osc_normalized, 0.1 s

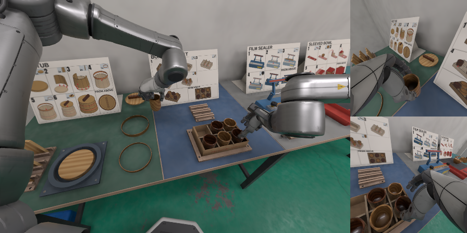R 505 -230 105, 17 29 -94, 87 -49 1, 67, tips 12 9 134, 26 93 136, 7 92 136, -11 43 70. L 612 161 151, 35 0 -94, -1 -100 0, 48, tips 13 -17 134, 26 -81 136, 7 -81 135, -12 -47 60. Base. Head 6 43. Camera 138 9 495, 72 8 -69, 11 -99 0

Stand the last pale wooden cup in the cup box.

[0.049, -0.094, 0.018, 0.001, 0.001, -0.081, -0.31, 0.000, 0.000, 0.000, 0.000, 0.000, 0.000, 0.000, 0.000, 0.000, 0.000, 0.000, 0.000, -0.054, -0.143, 0.000, -0.012, 0.011, -0.066, 0.37, 0.000, 0.000, 0.000, 0.000, 0.000, 0.000, 0.000, 0.000, 0.000, 0.000, 0.000, 0.000, 0.000, 0.000, 0.000, 0.000, 0.000]
